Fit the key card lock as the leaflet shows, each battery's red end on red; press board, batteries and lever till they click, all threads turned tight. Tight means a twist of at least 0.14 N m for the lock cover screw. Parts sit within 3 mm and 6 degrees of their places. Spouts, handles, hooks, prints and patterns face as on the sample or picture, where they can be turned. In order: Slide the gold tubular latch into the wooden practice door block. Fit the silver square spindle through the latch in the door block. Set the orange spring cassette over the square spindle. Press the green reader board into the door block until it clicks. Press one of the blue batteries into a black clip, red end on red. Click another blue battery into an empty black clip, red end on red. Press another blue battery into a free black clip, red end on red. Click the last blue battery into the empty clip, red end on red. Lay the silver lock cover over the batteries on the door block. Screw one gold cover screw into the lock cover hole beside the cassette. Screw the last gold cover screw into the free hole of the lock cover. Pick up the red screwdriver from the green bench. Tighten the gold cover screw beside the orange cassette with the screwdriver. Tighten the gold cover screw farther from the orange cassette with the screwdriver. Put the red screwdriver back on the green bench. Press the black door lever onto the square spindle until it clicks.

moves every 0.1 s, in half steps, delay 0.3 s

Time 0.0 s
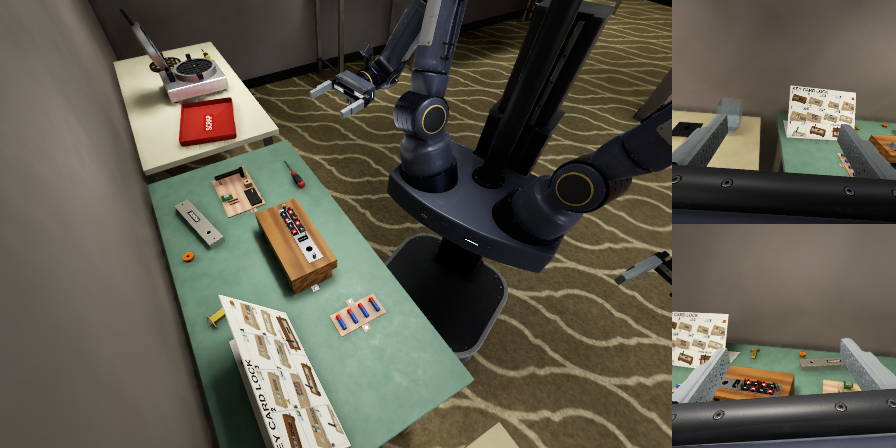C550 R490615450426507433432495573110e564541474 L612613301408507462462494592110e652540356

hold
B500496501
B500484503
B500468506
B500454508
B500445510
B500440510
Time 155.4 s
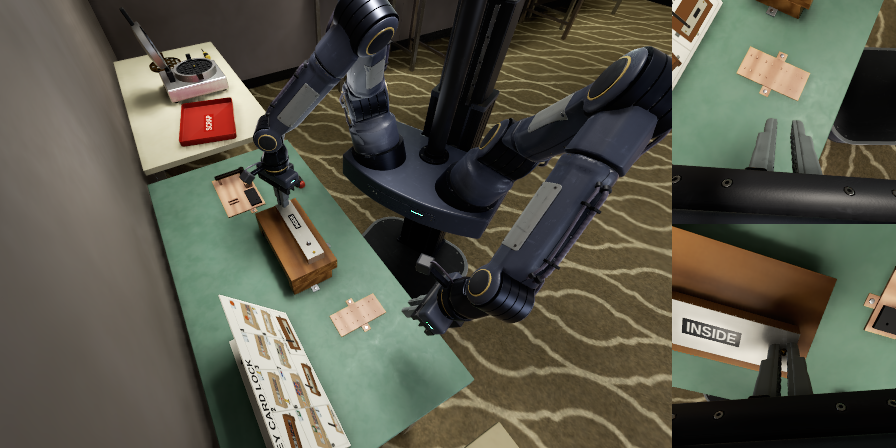C550 R459670413501600499423501564006e512554412 L534659327462586533566500575013e596555350

hold
R501500502500500500500
hold
hold
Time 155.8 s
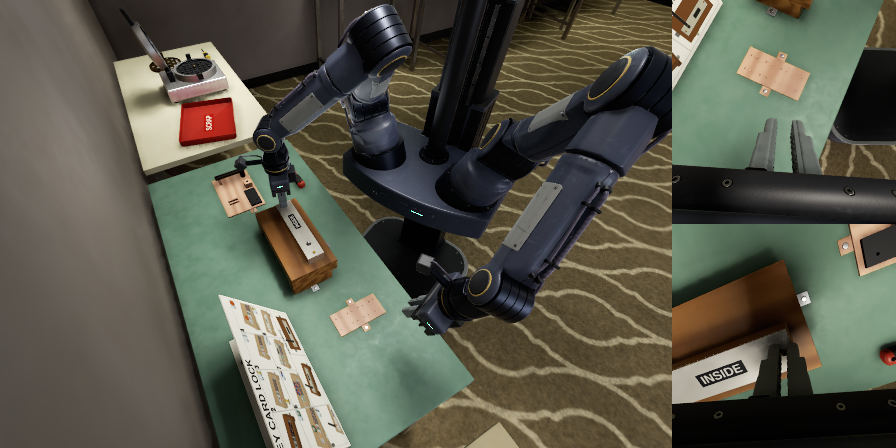C550 R459670413500600500479500598006e517560406 L534659327462586533566500575013e596555350

R501500502500500500536
hold
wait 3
R501498502
R501496502
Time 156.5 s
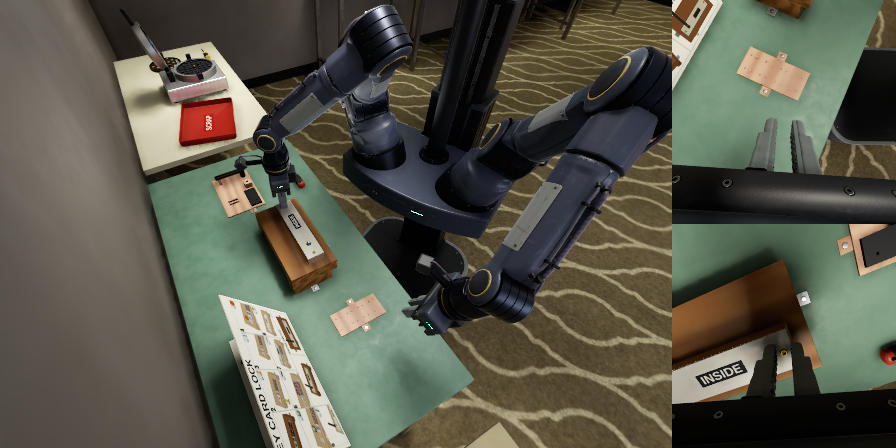C550 R459670413500600500479500598021e517560406 L534659327462586533566500575013e596555350

R501484504500498500500
R501472510500492500500
R499474535497474505500
R496488565497456511500
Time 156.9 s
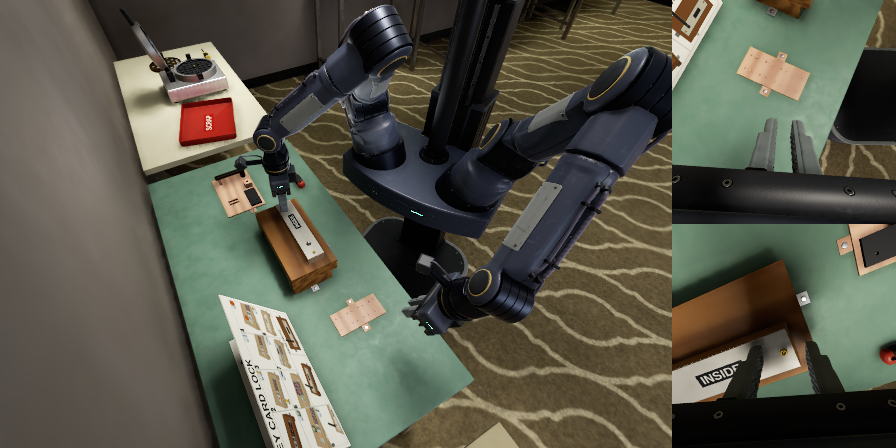C550 R459670413500600500479500598042e517560406 L534659327462586533566500575013e596555350

R496504588491434515500
R497516592490420517500
R499522583488418516500
R499520568487426512500
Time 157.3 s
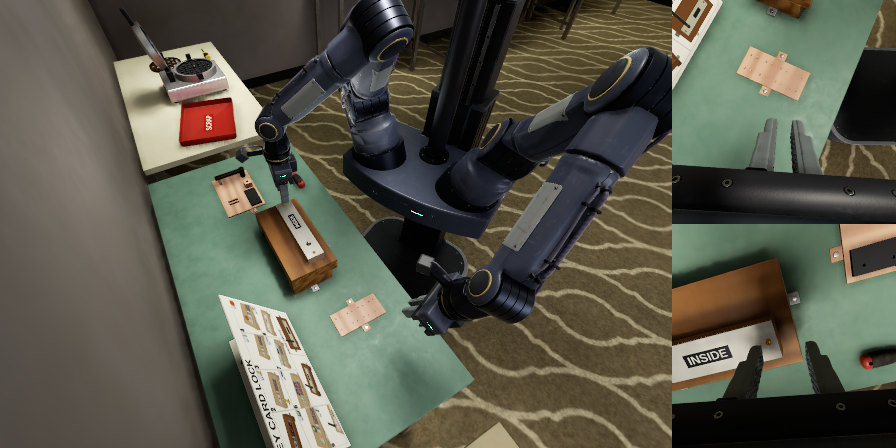C550 R459666420496600498463500593042e517553413 L534659327462586533566500575013e596555350

R499518560486430510500
R502518553486434508500e424500621
R503518551487438507500e442512579
R504518553487438506500e448518553
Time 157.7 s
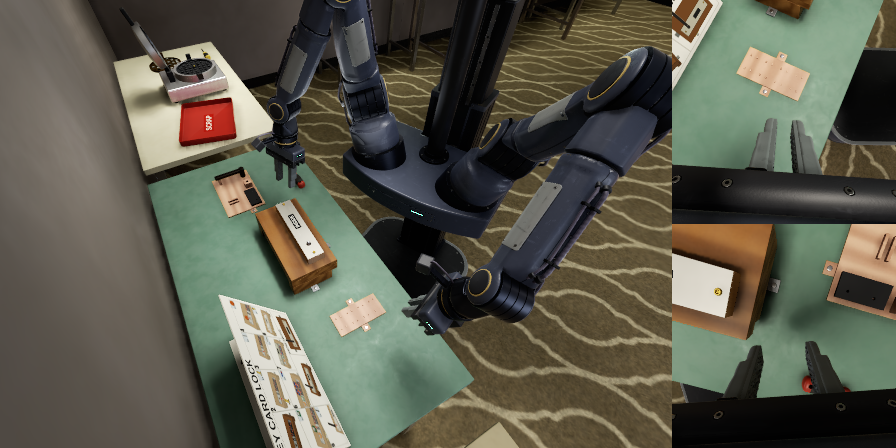C550 R459669435490599487424501565042e495540443 L534659327462586533566500575013e596555350

R503520559484434502500e443526534
R505524565482430501500e433536513
R507528573481428499500
R509532580483430498500
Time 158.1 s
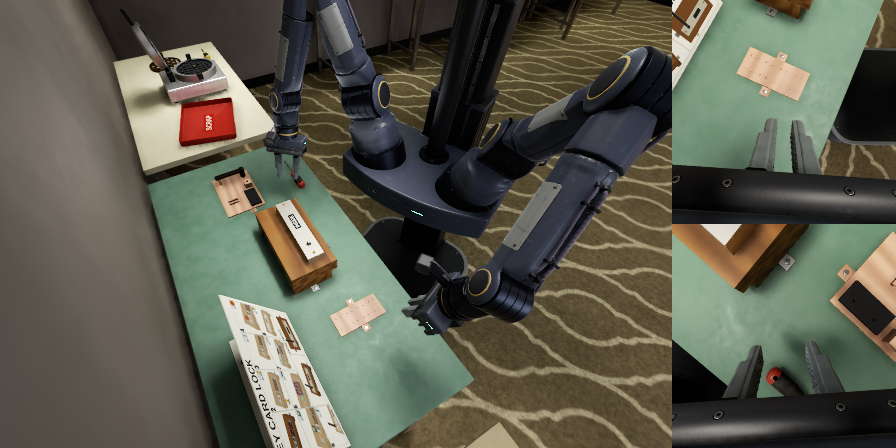C550 R459673445494596474403500525042e482542463 L534659327462586533566500575013e595555350

R509528574487444497500
R508522556493464496500
R504510530498482499500
R501504512
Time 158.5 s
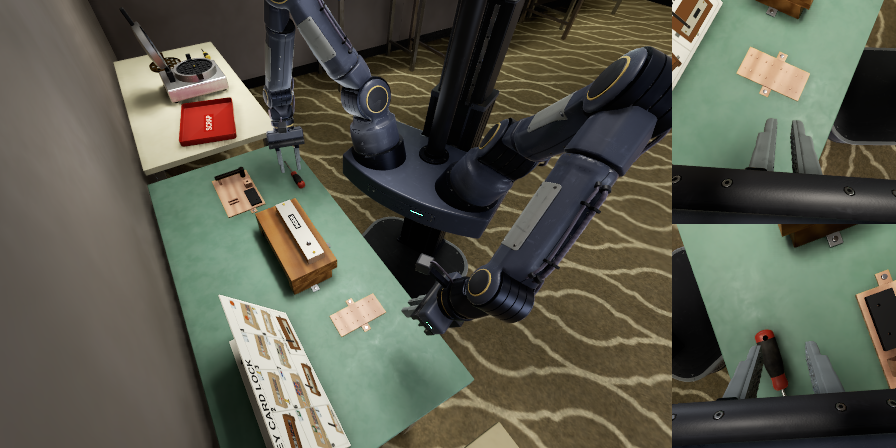C550 R460678459510592462403500476042e467551466 L534659327462586533566500575013e596555350

hold
R502500499500500500500
R502498499
R502504499
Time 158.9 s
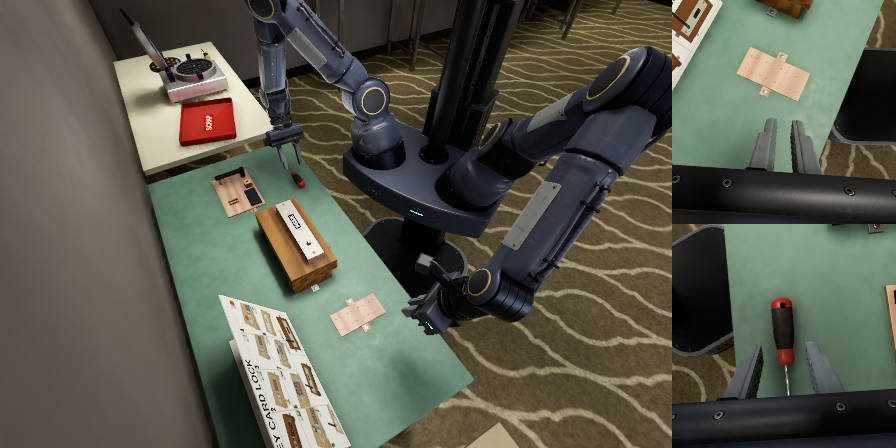C550 R461682468520590461411500454042e461556467 L533659327462587533566500575013e596555350

R502512499
R502528499
R501542502
R501542502
R501532502
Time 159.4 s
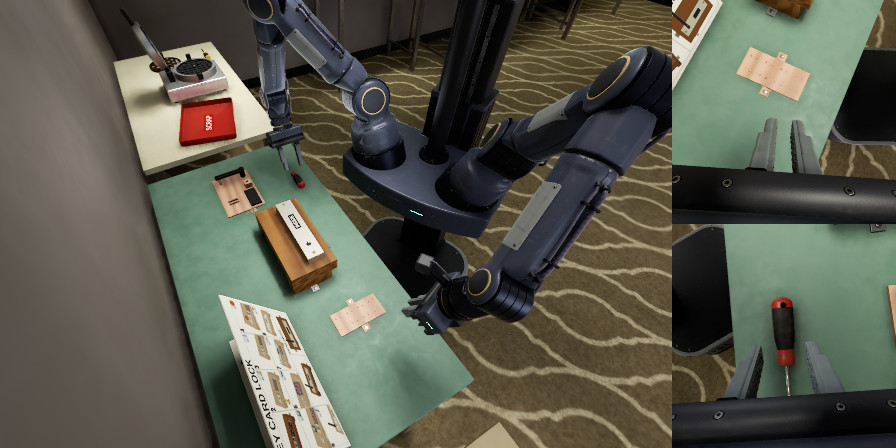C550 R461683468520590461411500454042e460557467 L533659327462587533566500575013e595555350

R501518502
R502508501
hold
R502498499
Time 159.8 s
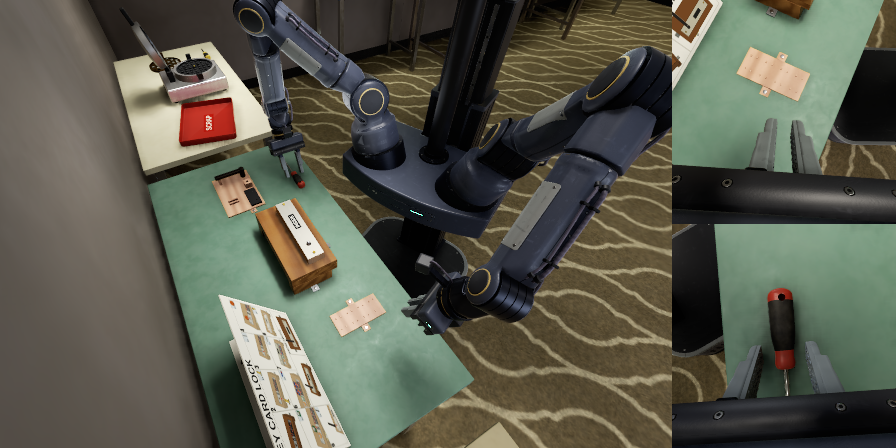C550 R461691468520590461411500454042e453564468 L533659327462587533566500575013e595555350

hold
hold
R502498501500500500460 L502498501500500500530
R502498501500500500460
R500500500500500500460
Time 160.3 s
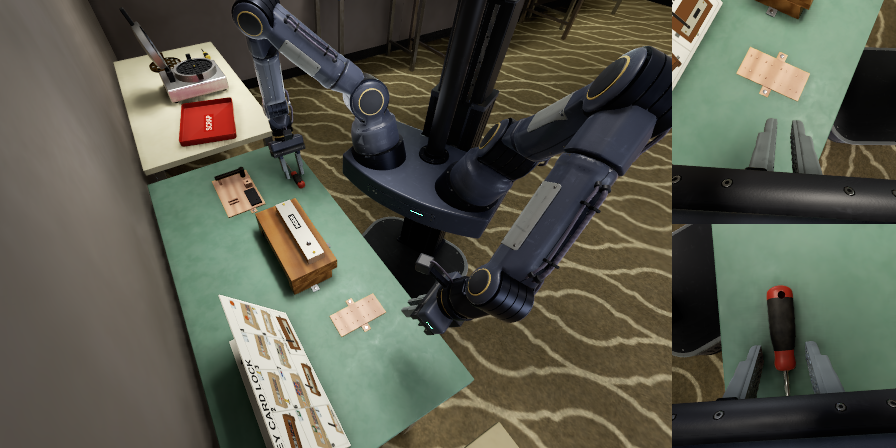C550 R461693468520590461411500454042e452565468 L533659327462587533566500575013e595555350

R500500500 L500500500
hold
R502498501500500500469
L502498501
hold
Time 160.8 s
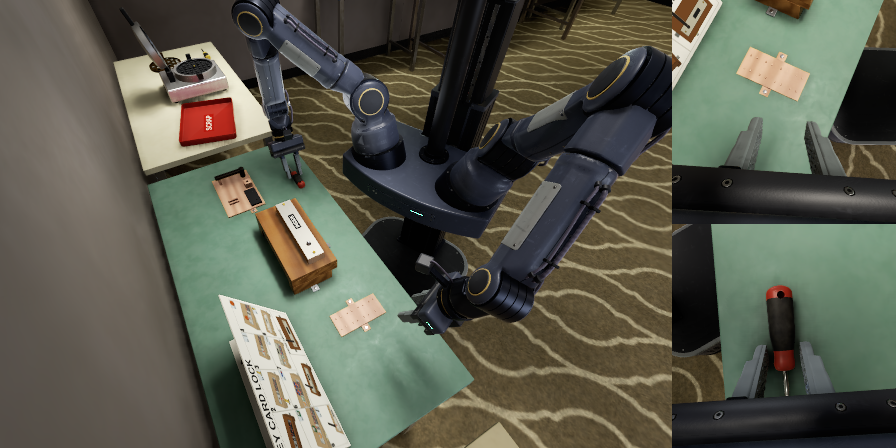C550 R461693468520590461411500454024e452565468 L533659327462587533566500575043e595555350

R500494500 L501498504
R500482500498500501500 L494492516501500502500
R502462499498498499500 L484484535503500503500
R505434495493494496500 L473472561506500507500
R507410486488490495500 L462464582506498509500
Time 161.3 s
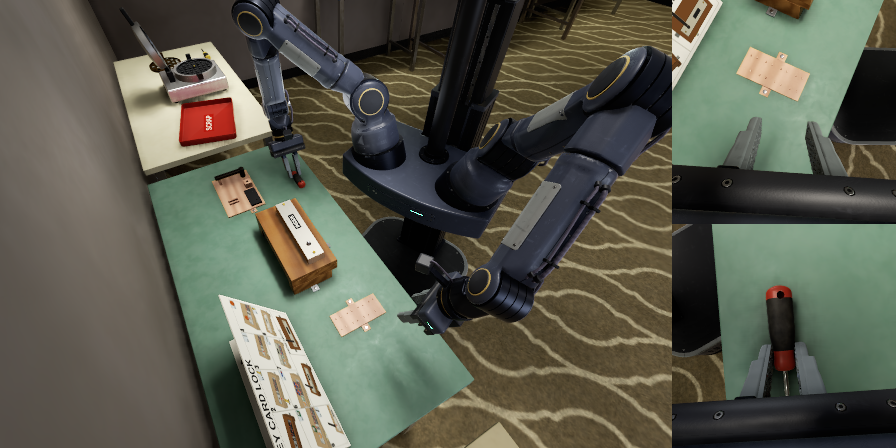C550 R461692468520590461411500454021e452565468 L533659327462587533566500575043e595555350

R512396476485486491500 L455458595509498512500
R516398465482484488500 L453458597512498513500
R519400447482482486500 L451458598512498515500
R522410436479482485500 L449460598512498515500
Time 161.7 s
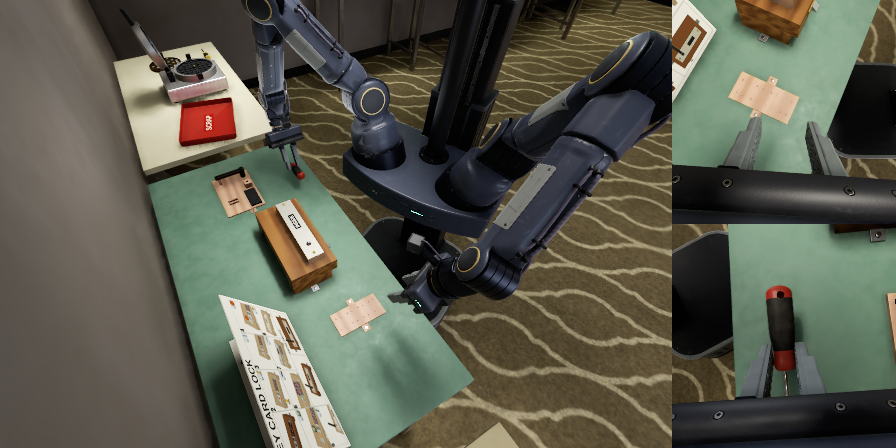C550 R461683467523588459413500452021e461555468 L529655336459584535565500576043e597551354

R529420422479480485500 L448460601515498517500
R531434413479480483500 L449460598515498517500
R532446403479480483500 L449460598513498517500
R532458401481482482500e494500470 L449464598513498517500
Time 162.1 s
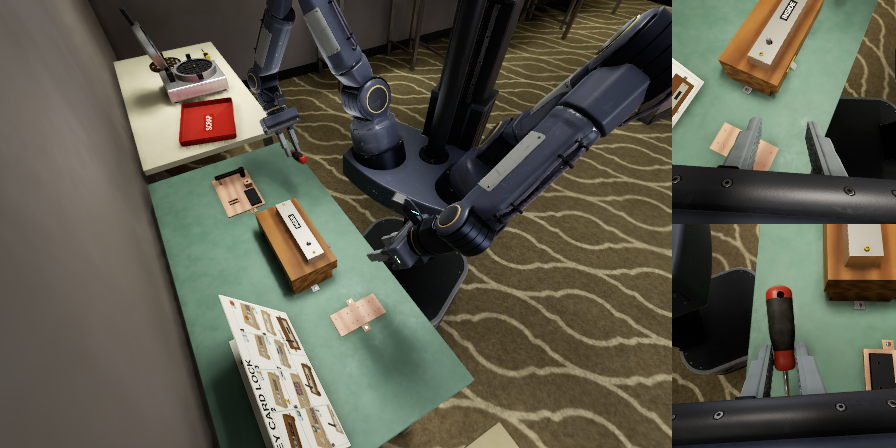C550 R465660457536579451420500441021e477544471 L517646358450576541564501577043e598548360

R534470400483482484500 L447468597512498515500
R535482398484484486500 L446472595512498513500
R533490398486486485500 L444478595509498512500
R529498407489490489500 L446490585507498511500
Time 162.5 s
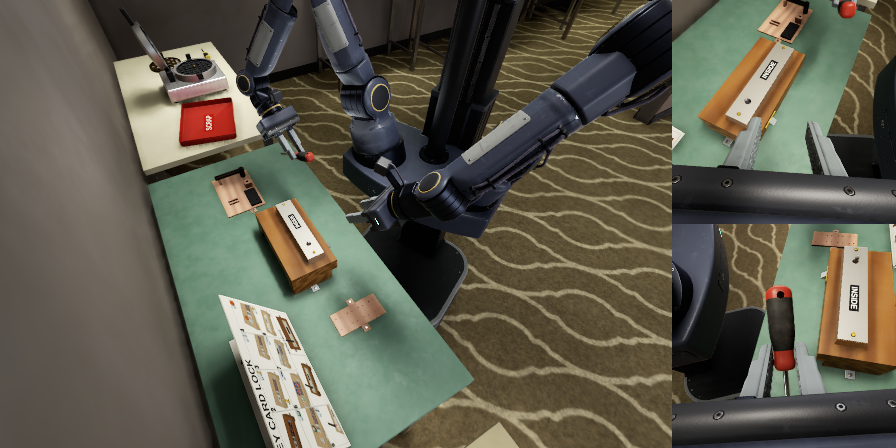C550 R471648438553567447429501430021e481542469 L506638379441565547563501578043e598546361

R523502430492494492500 L456504559
R515504455495496495500 L471512532503500503500
R507502480 L487508514
L497502503
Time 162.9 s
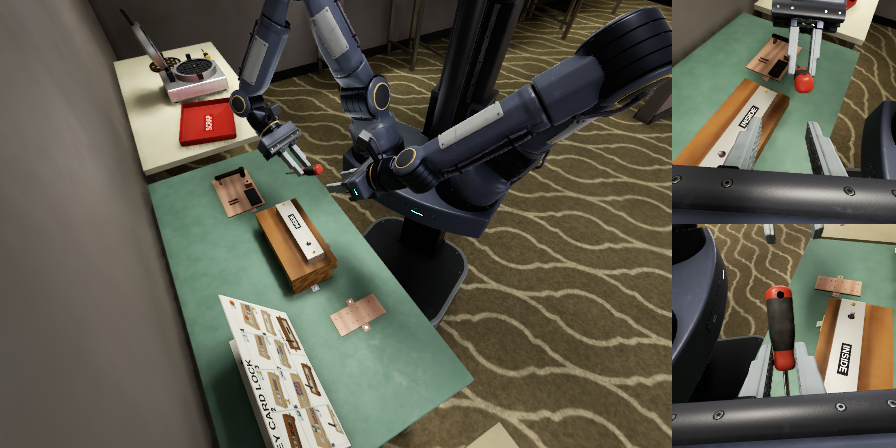C550 R477646417565556448437501422021e476545459 L495634398435557550562500579043e591549358

hold
hold
hold
hold
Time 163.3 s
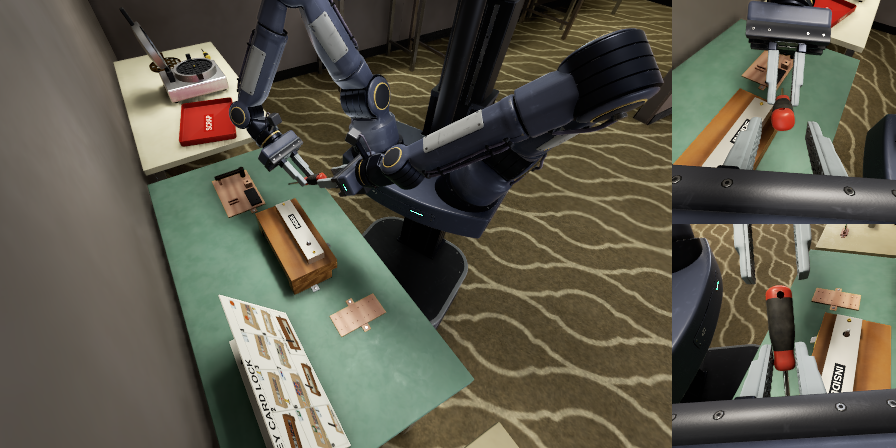C550 R479647411567553448439500421021e475547456 L491636402435556551562500579043e586552355

L502500499
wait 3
L499502504
L496504507
L494506508
L492508508498498501500
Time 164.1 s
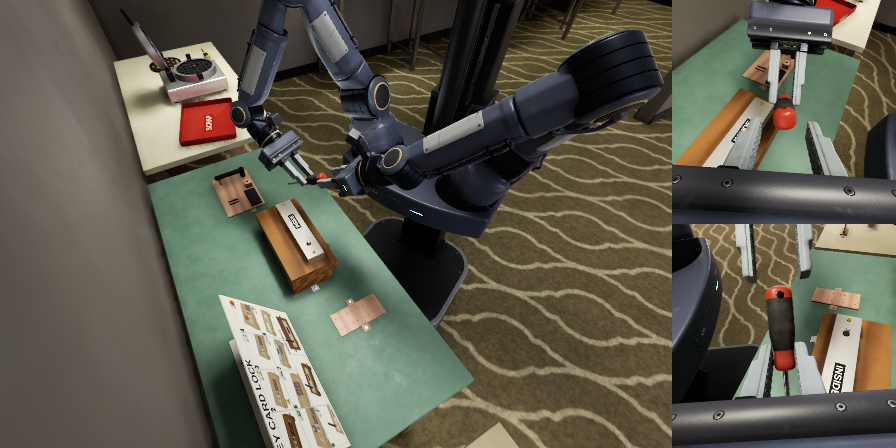C550 R479647411567553448438500421021e474547456 L491636402434556551562500579043e586552355

L489510511
L484516517
L475522521
L469526525
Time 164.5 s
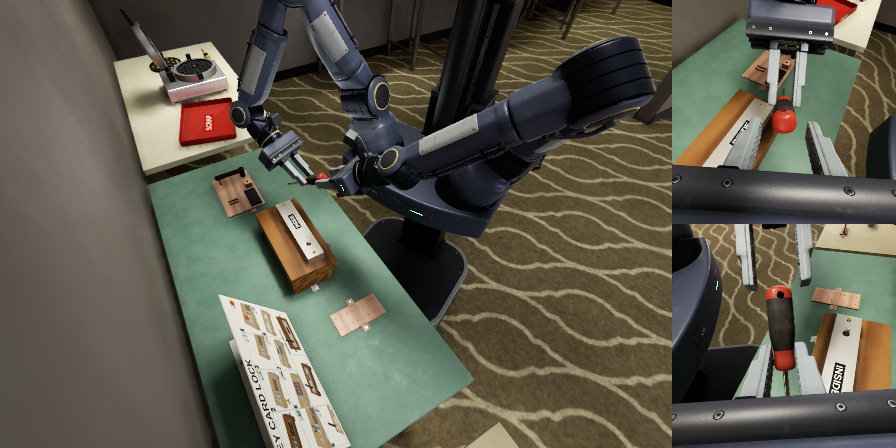C550 R479647411567553448438500421021e474547456 L489637403434556551561500579043e584554353

L471524524
L480518520
L490508509
hold
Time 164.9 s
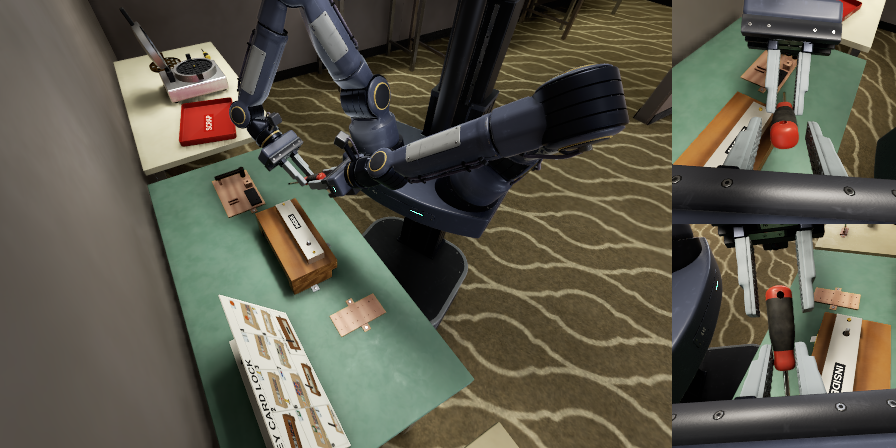C550 R479647411567553448438500421021e475547456 L485641406434556550561501579043e576561348

hold
hold
L502498501500500500460
L502498501500500500460
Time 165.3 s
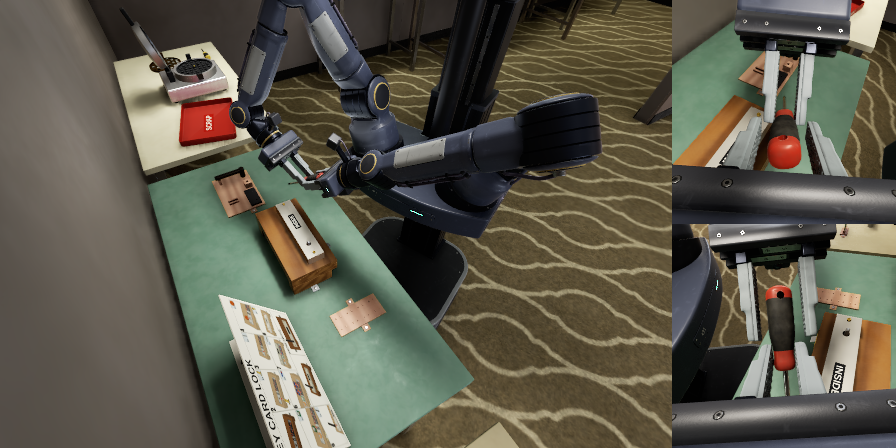C550 R479647411567553448438500421021e475546456 L481644410434556550561501579043e572566345

L502498501500500500460
L502500499500500500460
hold
hold
hold
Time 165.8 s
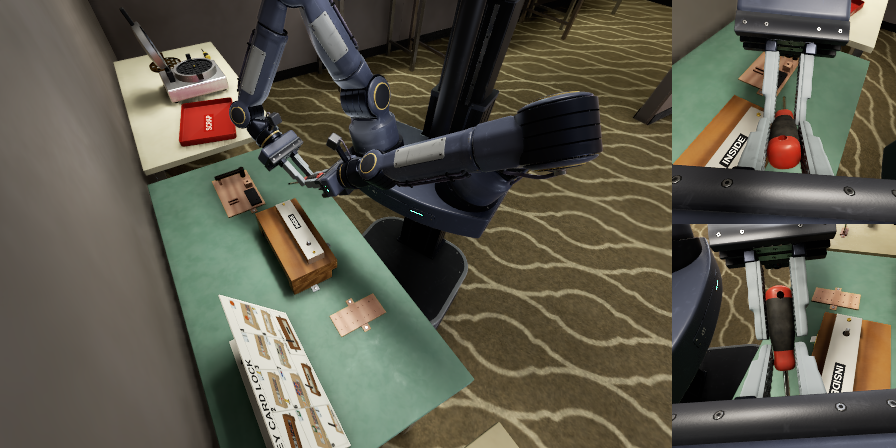C550 R479647411567553448438500421021e475547456 L481644410434556550561501579026e572566345

hold
hold
hold
R502498501500500500520
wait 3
L502498501
hold
R495494505
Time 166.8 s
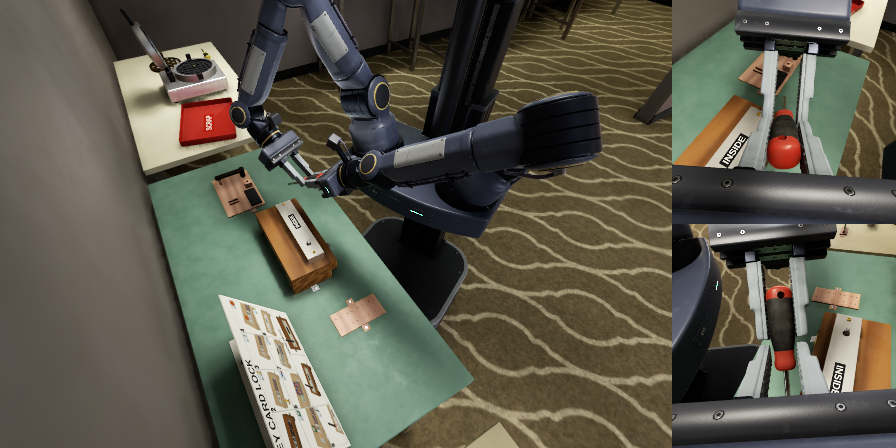C550 R479647411567553448438500421025e475547456 L481644410434556550561501579026e572566345

R487486512
R470472527
R451458542
R437450558 L503500495497502497500
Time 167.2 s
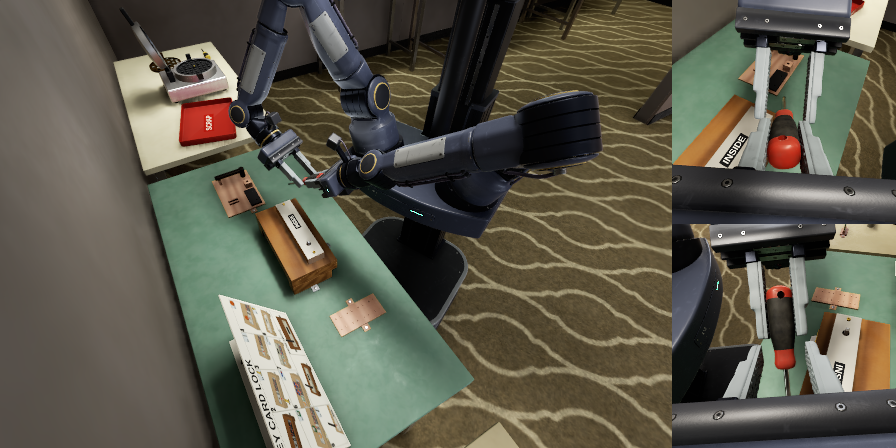C550 R479646412567553448438500421041e475546456 L481644410434556550561501579026e572565345

R431452568 L502496483494506493500
R438464570 L501488471489510489500e489414606
R449476565 L502484460482514480500e486424613
R460484560 L504484453476516473500e483444602
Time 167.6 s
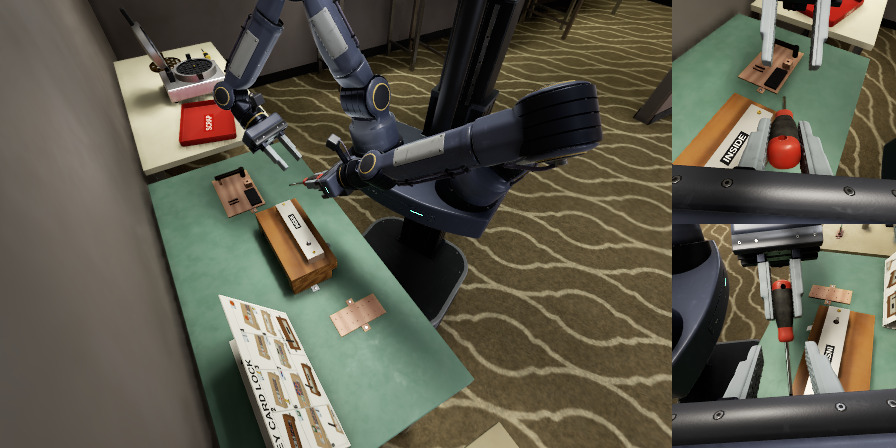C550 R469639419566554448438500421041e476545461 L481645409435557550561500579026e572563347

R459488565 L506486445469522467500e475462593
R456492576 L507488434459526463500
R459496573 L507486426452530459500
R474500557 L508486421448532460500
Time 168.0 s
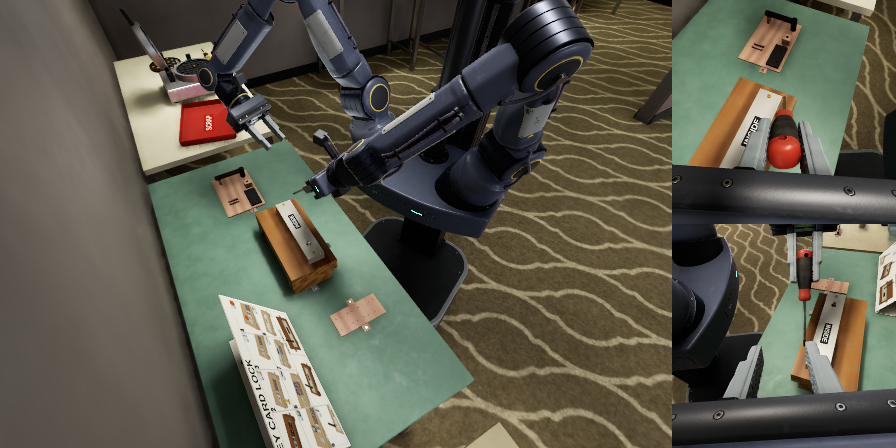C550 R456633435566553448438500421041e474546464 L481642400451573548570501571026e569548369

R488500532 L507486416445532463500
R497500513 L506488412446530469500
L503496427459524478500
L502510452474516486500
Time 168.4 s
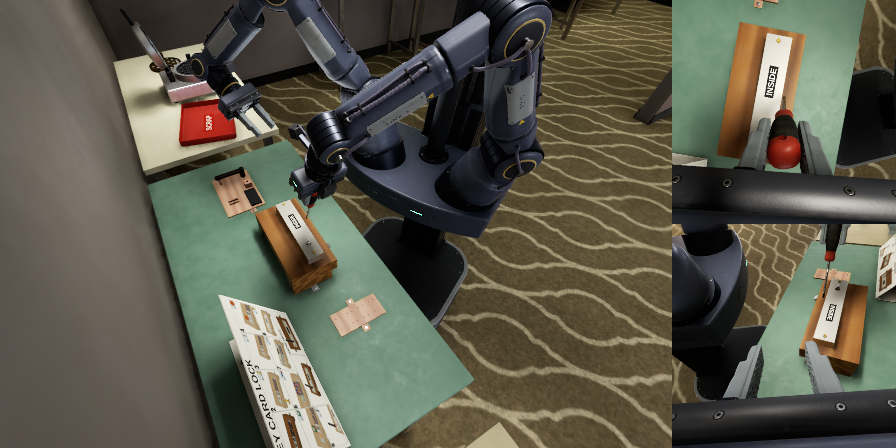C550 R448633448567553448438500421041e468550465 L482639385483595525584501554026e561546384

L502516475486508493500
hold
hold
hold
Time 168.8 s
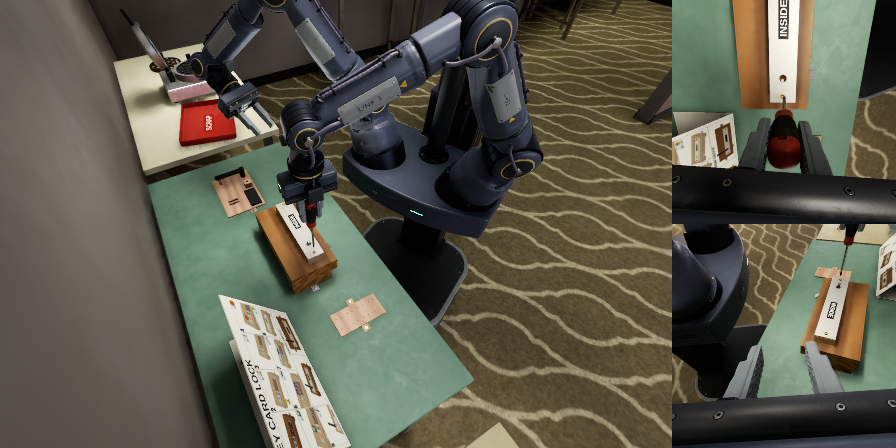C550 R448633449567553448438500421041e467551465 L482639372499600501591500541026e553549390

hold
hold
hold
R504498499
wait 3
L501502502
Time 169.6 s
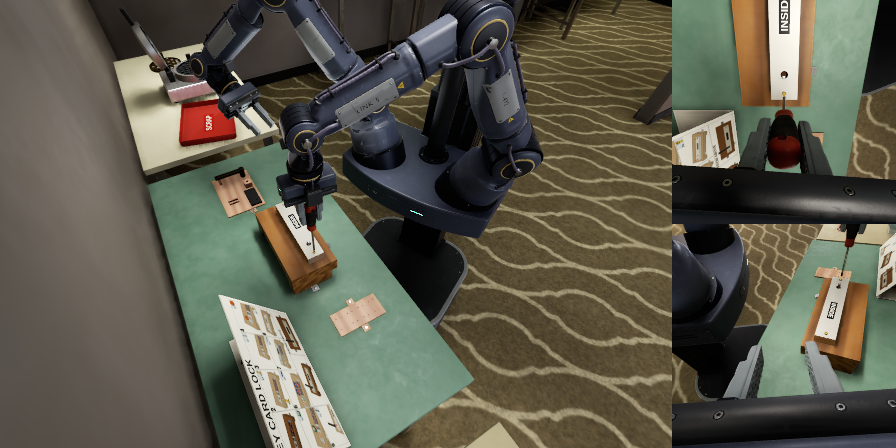C550 R448633449567553448438500421041e467551465 L482639371500600500591500540026e552549390

L501506502
L501508502
L502506499
L502504499
L502506499
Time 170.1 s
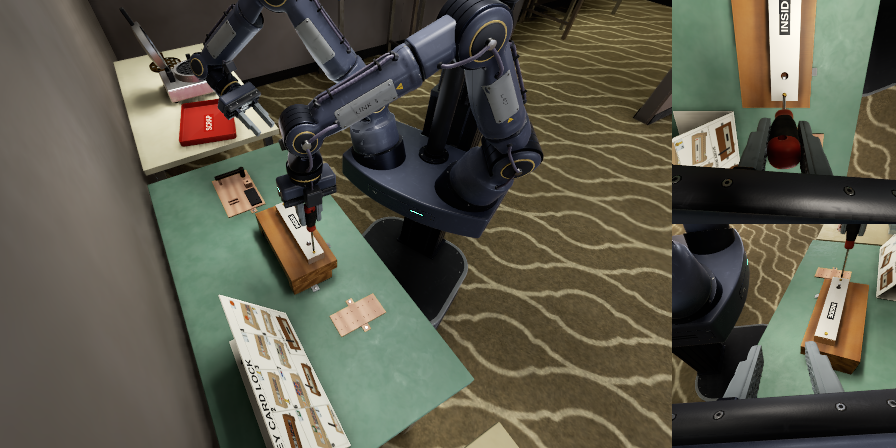C550 R448633449567553448438500421041e467551465 L482640371500600500591500540026e551550391

L502506501
L502506499
hold
hold
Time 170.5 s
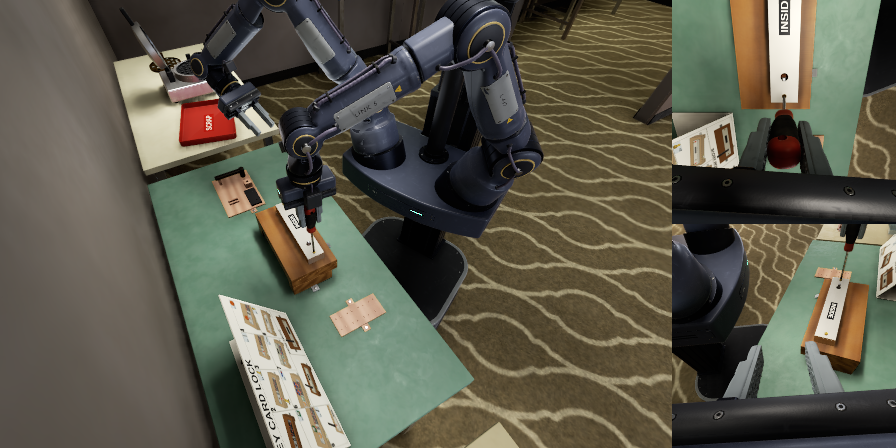C550 R448633449567553448438500421041e467551465 L482642371500600500591500541026e551550390

L504508499501514502500
L504506499501542502500
L504508499500562500500
L502508501498570501500
L504506501498570501500
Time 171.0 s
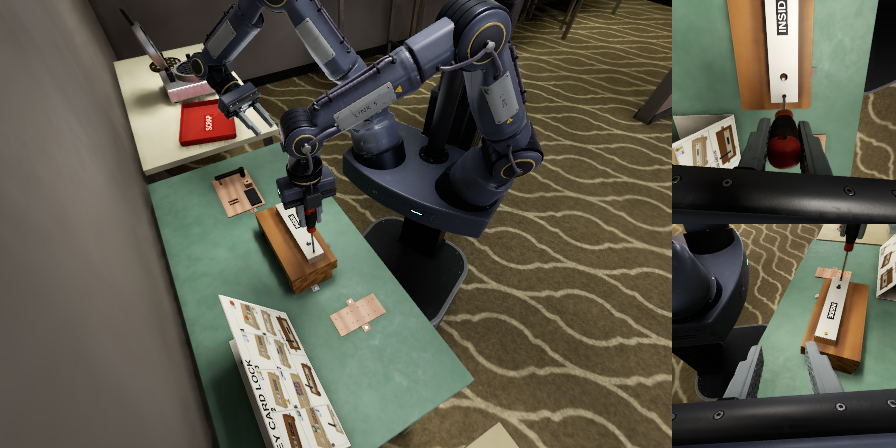C550 R448633449567553448438500421041e467551465 L482642371500600500594500534026e551550390

L504506499501572502500
L504506499501572502500
L504506499500572500500
L504506499498572501500
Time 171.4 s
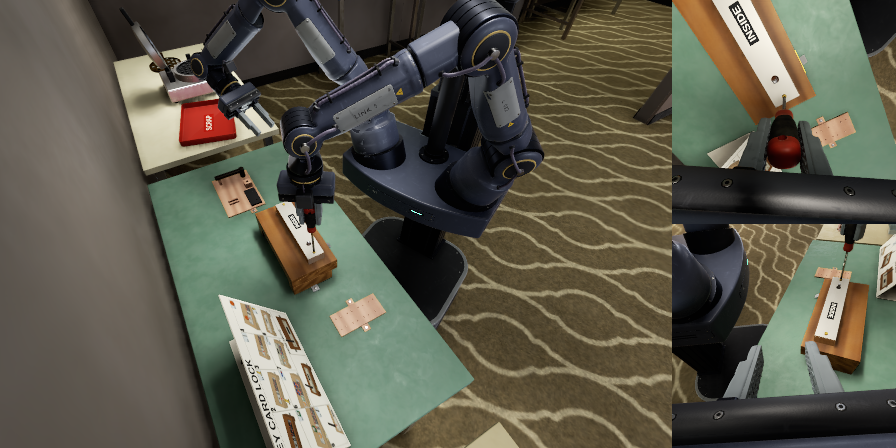C550 R448633449567553448438500421041e467551465 L482642372500600500599500486026e552550386

L504506499500570500500
L504506499501570502500
L504506499500572500500
L504506499498572501500
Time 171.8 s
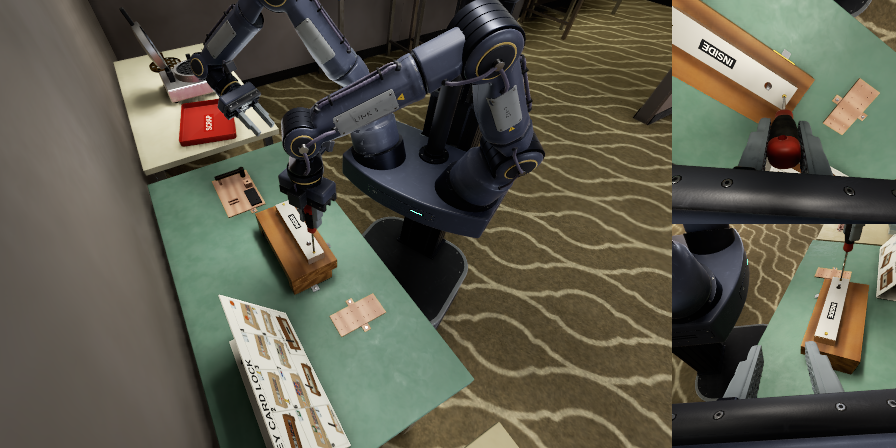C550 R448633449567553448438500421041e467551465 L482642371500600500580500440026e553551381

L504506499498572501500
L504506499501572502500
L504504499501572502500
L504504499500572500500
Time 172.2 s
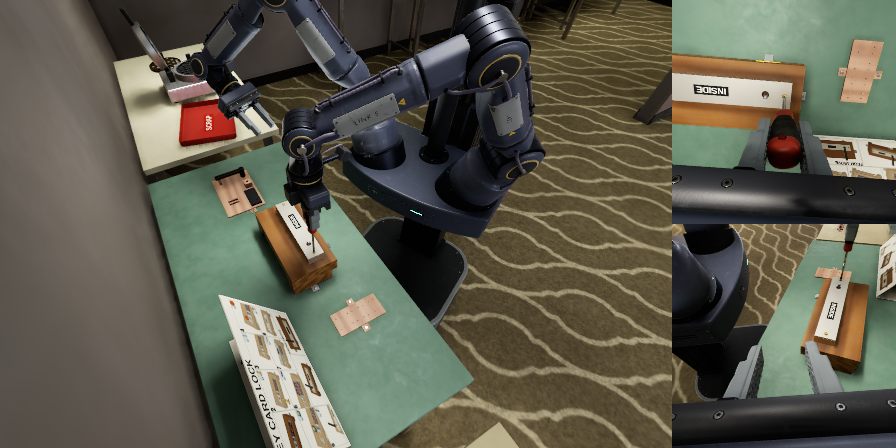C550 R448633449567553448438500421041e467551465 L482642371500600500542500409026e554552377

L502504499498570501500
L502504499498572501500
L504506499501572502500
L503504497501572502500
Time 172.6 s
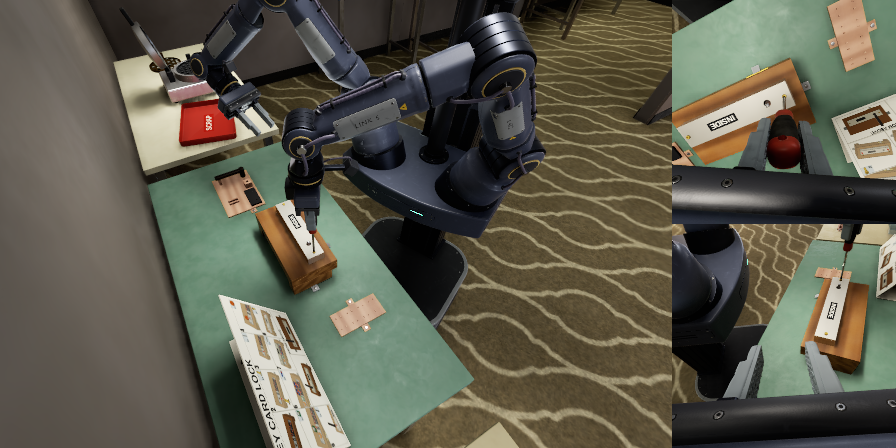C550 R448633449567553448438500421041e467551465 L483642371500600500494500400026e555553373

L502504499500574500500
L502504499500570500500
L502504499500570500500
L504504499501572502500
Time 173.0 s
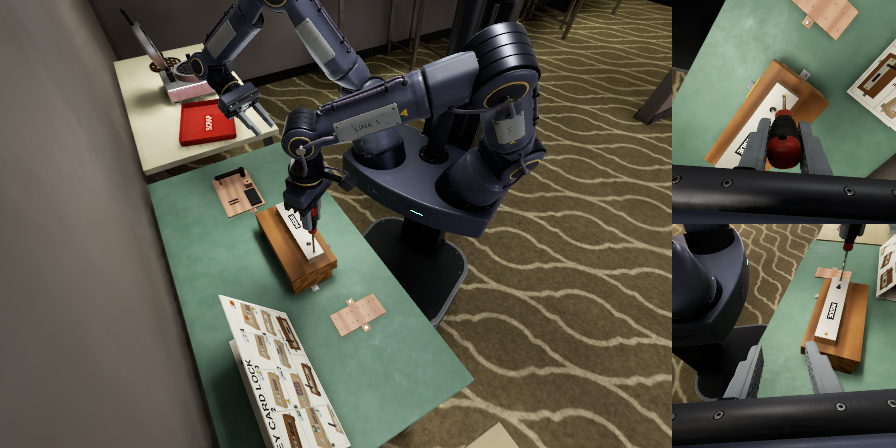C550 R448633449567553448438500421041e467551465 L483642371500600500446500416026e556555369

L502506499501574502500
L502506499500572500500
L502506499498570501500
L502506499501572502500
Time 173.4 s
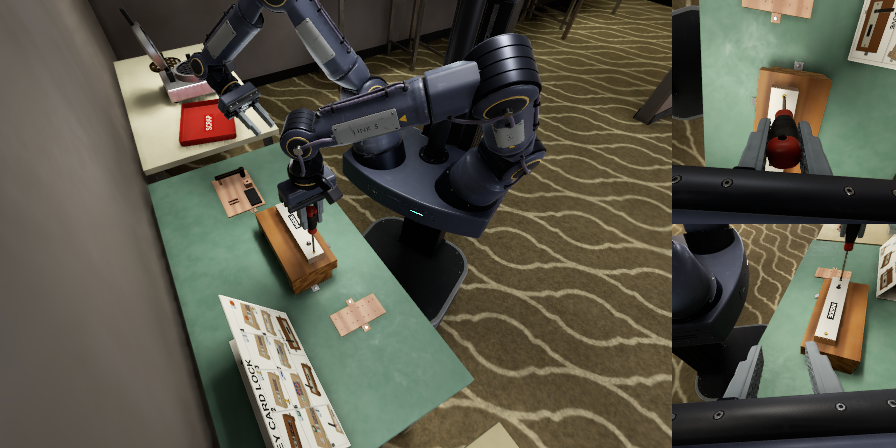C550 R448633449567553448438500421041e467551465 L483642371500600500412500452026e556557365

L502506499501572502500
L502504499500572500500
L502506499498572501500
L502506499500572500500
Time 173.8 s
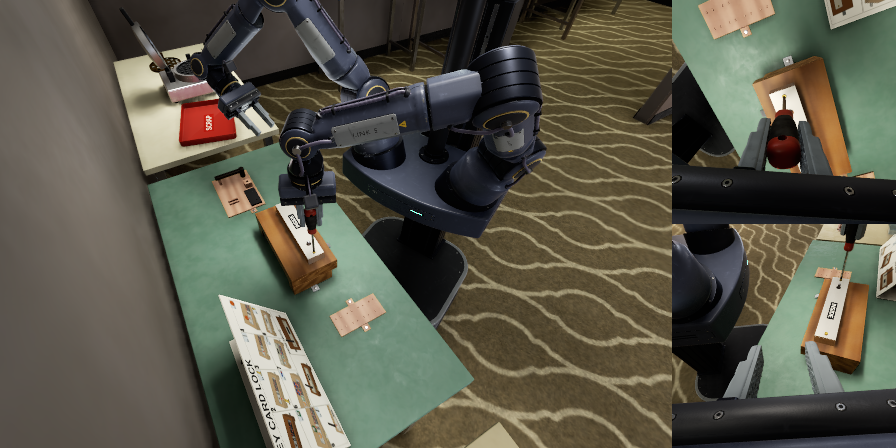C550 R448633449567553448438500421041e467551465 L482642371500600500400500493026e557559362

L502506499500572500500
L502506499500572500500
L502506499500572500500
L502506499500572500500
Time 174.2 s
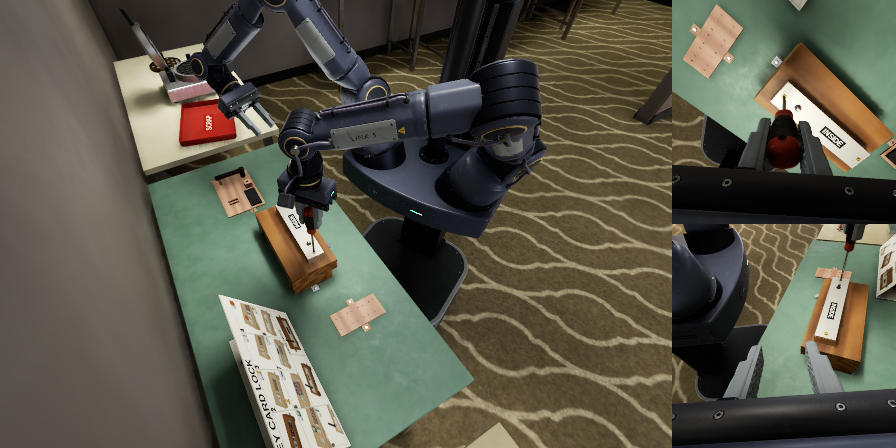C550 R448633449567553448438500421041e467551465 L482642371500600500409500542026e557562358

L502508499500572500500
L502508499501572502500
L502508501501572502500
L502508501498556501500
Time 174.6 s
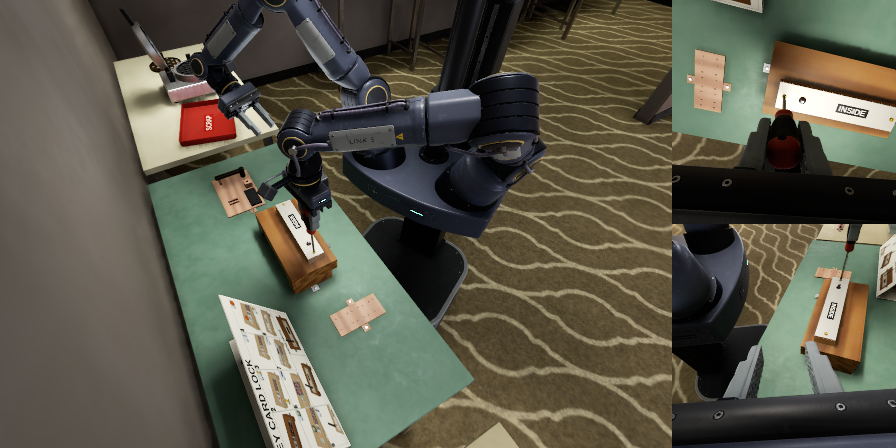C550 R448633449567553448438500421041e467551465 L482642371500600500445500584026e557564355

L502508501498530501500
hold
hold
L504498499
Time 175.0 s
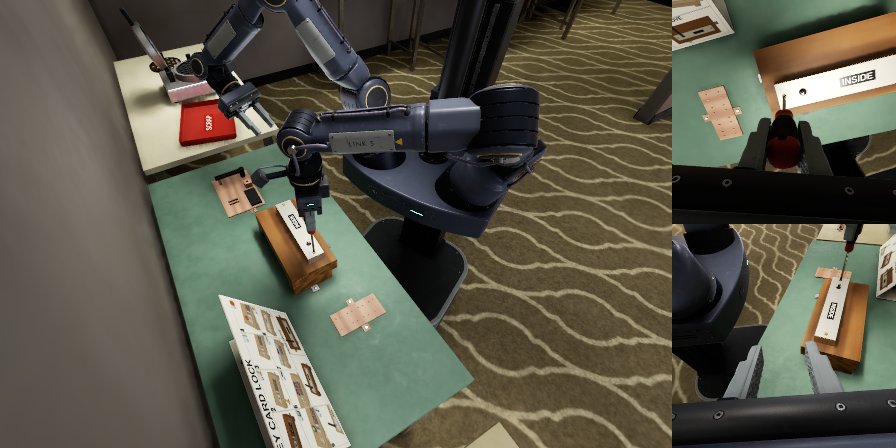C550 R448633449567553448438500421041e467551465 L482642371500600500486500599026e557567353

L504488499500492500500
L504486499500452500500
L504488499500408500500
L502494501500384500500
L504496499500378500500
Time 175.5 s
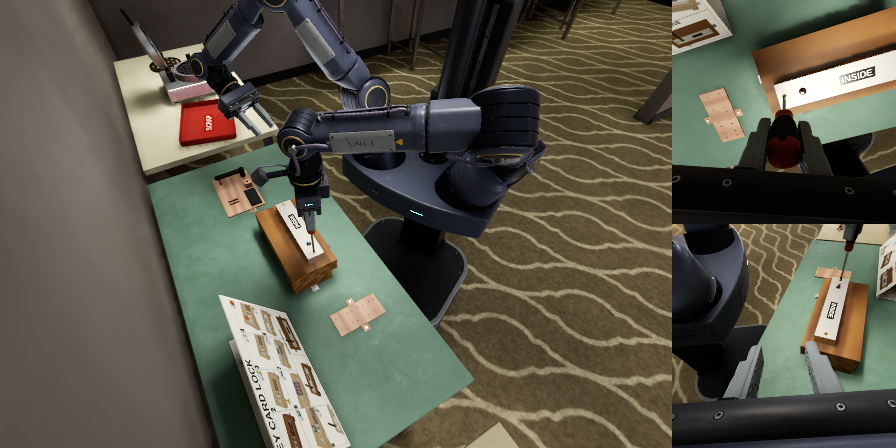C550 R448633449567553448438500421041e467551465 L482641371500600500485500599026e557567353

L504498499500378500500
L504498501500380500500
L504498501500378500500
L504498501500376500500
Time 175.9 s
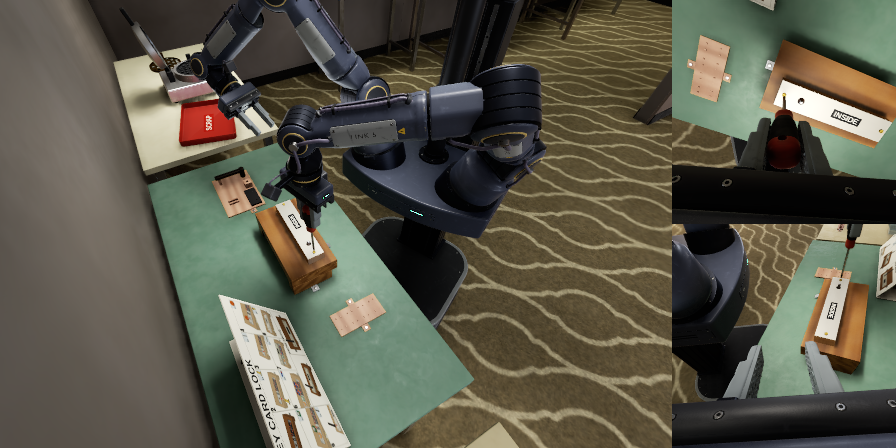C550 R448633449567553448438500421041e467551465 L482640371500600500422500562026e557562358

L504498501500376500500
L505500503500378500500
L503498503500376500500
L502498501500378500500
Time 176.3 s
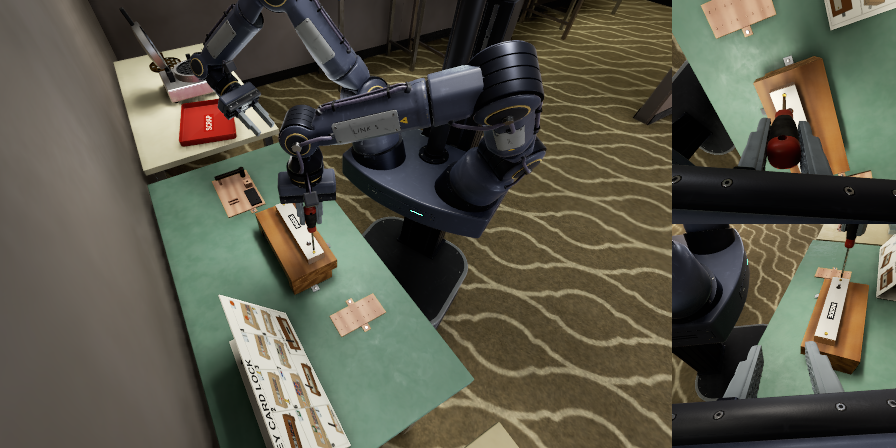C550 R448633449567553448438500421041e467551465 L482640370500600500402500481026e557557364

L502498501500378500500
L502498501500376500500
L503498503500378500500
L502498501500376500500
